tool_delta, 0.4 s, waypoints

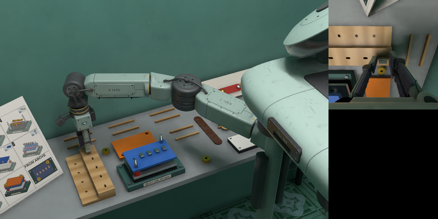R -323 930 1157, 0 100 0, -41 0 91, 31. Base. Camera 1774, -3 57 82, 100 5 0

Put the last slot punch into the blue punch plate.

R500500500500500500478 B500500500
